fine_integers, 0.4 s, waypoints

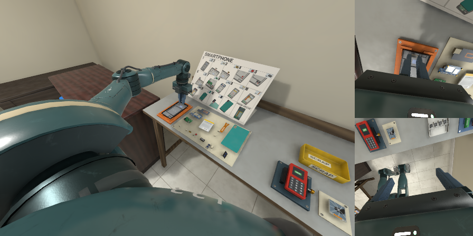R 330 -340 259, 0 0 -100, 0 -100 0, 110. L 564 446 36, 0 0 -100, 2 -100 0, 14. Base. Camera 91 56 461, 54 49 -68, 67 -74 0
33041,-34021,25866,31411,-11,6,11000,56410,44553,3605,31370,307,57,1426,0,0,0

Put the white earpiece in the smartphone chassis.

33046,-34015,25865,31410,-8,3,11000,56314,43942,2795,31384,174,87,1166,-5,-10,-2
